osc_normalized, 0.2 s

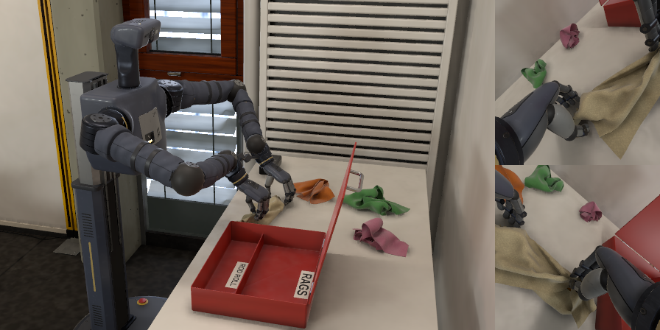R 489 46 852, 2 4 -100, 100 5 2, 0, tips 17 33 123, 21 47 125, 3 43 124, -12 49 119, -28 49 109. L 499 237 823, 2 -9 -100, -99 17 -3, 51, tips 15 -14 124, 21 -80 125, 4 -79 125, -13 -80 121, -28 -81 109. Base. Camera 1031 -1624 1747, -31 87 -38, 94 33 0

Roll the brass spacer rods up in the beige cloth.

[0.000, 0.000, 0.000, 0.000, 0.000, 0.000, 1.00, 0.000, 0.000, 0.000, 0.000, 0.000, 0.000, 0.000, 0.000, 0.000, 0.000, 0.000, 0.000, 0.000, 0.000, 0.000, 0.002, 0.007, 0.024, 0.000, 0.000, 0.000, -0.05, 0.000, 0.000, 0.000, 0.000, 0.000, 0.000, 0.000, 0.000, 0.000, 0.000, 0.000, 0.000, 0.000, 0.000, 0.000, 0.000, 0.000, 0.000]
